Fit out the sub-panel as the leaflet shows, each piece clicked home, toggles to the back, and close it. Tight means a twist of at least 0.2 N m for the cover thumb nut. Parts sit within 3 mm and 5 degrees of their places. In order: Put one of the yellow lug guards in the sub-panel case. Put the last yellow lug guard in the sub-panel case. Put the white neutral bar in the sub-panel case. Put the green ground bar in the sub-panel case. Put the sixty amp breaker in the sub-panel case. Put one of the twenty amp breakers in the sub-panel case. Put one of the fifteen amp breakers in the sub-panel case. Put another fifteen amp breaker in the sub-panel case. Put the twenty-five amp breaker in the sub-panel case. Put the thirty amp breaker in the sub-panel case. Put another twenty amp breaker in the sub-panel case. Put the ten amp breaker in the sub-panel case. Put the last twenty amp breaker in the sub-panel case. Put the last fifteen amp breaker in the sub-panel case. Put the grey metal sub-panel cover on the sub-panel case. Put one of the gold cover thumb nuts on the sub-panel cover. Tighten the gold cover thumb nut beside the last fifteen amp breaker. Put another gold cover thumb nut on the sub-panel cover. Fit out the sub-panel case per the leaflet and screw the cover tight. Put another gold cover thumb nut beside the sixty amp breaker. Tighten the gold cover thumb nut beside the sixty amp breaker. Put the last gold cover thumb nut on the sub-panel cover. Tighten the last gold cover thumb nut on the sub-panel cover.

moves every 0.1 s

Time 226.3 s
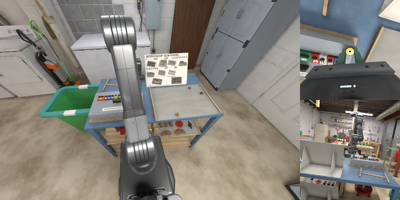C548 R476649407500600499590500544024e477528339

hold
hold
hold
hold
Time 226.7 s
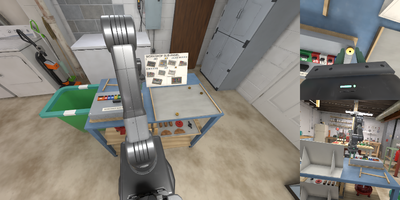C548 R476649407500600499590500544033e477528339

R500500499501498500500
R500500499501488500500
R500499499500476500500
R501499500500462500500
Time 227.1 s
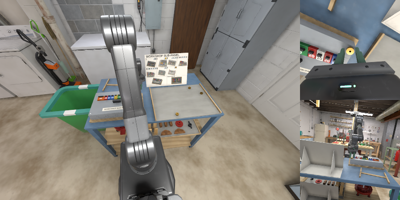C548 R476649407500600500575500566033e477528339

R501499500500450500500
R500499499500445500500
R500499499500445500500
R500500499500445500500
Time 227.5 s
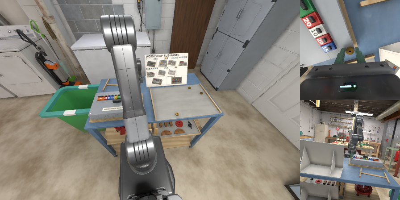C548 R476649407500600500503500600033e477528339

R500500499500445500500
R500499499500445500500
R500499499500444500500
R500499499500444500500
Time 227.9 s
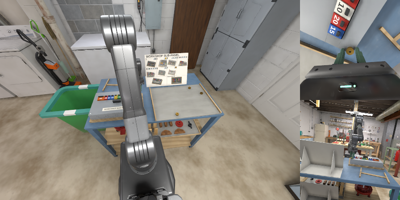C548 R476649407500600500427500568033e477528339

R500499499499445500500
R500499499499445500500
R501500499500445500500
R501500499500445500500
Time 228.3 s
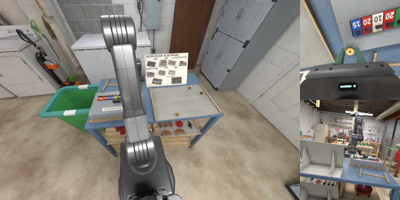C548 R477649407500600500400500491033e477528339

R500499499500444500500
R500499500500444500500
R500499499500445500500
R500500499500445500500
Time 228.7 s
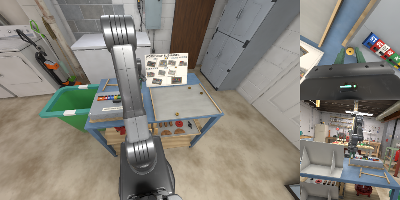C548 R476649407500600500441500419033e477528339

R500499499500445500500
R500499499500445500500
R500499499500444500500
R500500499500444500500
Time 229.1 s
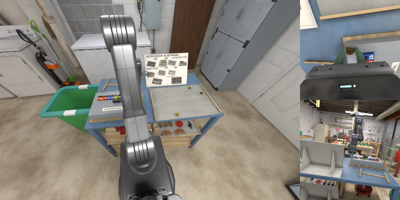C548 R476649407500600500522500402033e477528339

R500500499500445500500
R500499499500445500500
R500499499500447500500
R501499499500456500500
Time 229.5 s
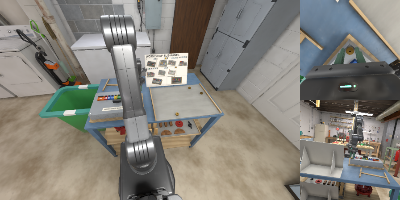C548 R476649407500600500585500448033e477528339

R501499499500468500481
R500499499500483501500
hold
R501500500500500500500
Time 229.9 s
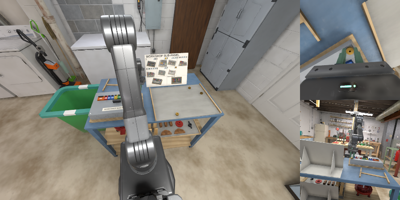C548 R476649407500600500595500468024e477528339

R501500500500502500500
R500500500500512500500
R500500499500525500500
R500500499500539500500
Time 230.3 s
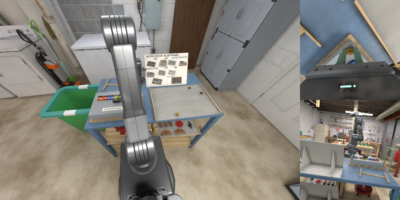C548 R476649407500600500583500444023e477528339

R500500499500550500500
R500500499500555500500
R500500499500555500500
R500500499500555499500
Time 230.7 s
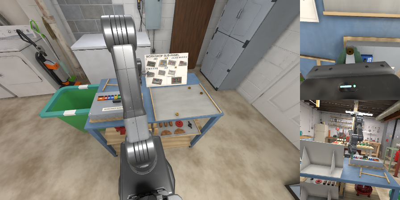C548 R476649407500600500515500401023e477528339

R500500499500556499500
R500500499500556500500
R500500499500555500500
R500500499500555500500
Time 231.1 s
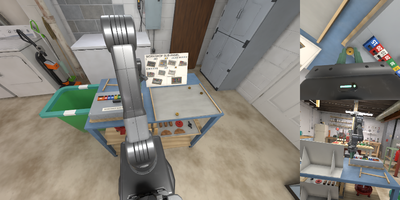C548 R476649407500600500436500423023e477528339

R500500499500556500500
R500500499500556500500
R500500499500556500500
R500500499500555500500
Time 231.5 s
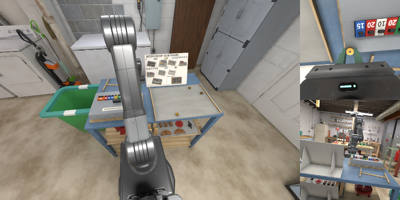C548 R476649407500600500400500498023e477528339

R500500499500555500500
R500500499500556499500
R500500499500556499500
R501500499500555500500
